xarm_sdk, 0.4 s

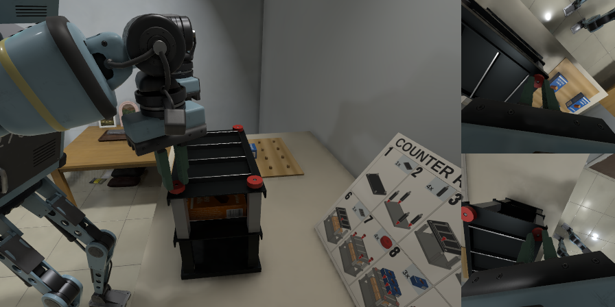R 633 -212 1072, 1 0 -100, -69 -72 -1, 17. L 569 23 1072, 1 0 -100, -69 73 0, 17. Base. Camera 787 -532 1307, -16 86 -48, 99 17 -2
right.set_servo_cartesian([633.3, -211.7, 1071.9, -179.6, -0.1, -43.8])
right.set_gripper_position(132)
left.set_servo_cartesian([569.5, 23.4, 1071.9, -179.8, 0.3, -136.7])
left.set_gripper_position(130)
base.move(0.0, 0.0, 0.0)

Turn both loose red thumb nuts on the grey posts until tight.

right.set_servo_cartesian([634.9, -212.2, 1065.9, -179.7, 0.4, -94.8])
left.set_servo_cartesian([570.7, 22.7, 1066.9, -180.1, 0.2, -187.7])
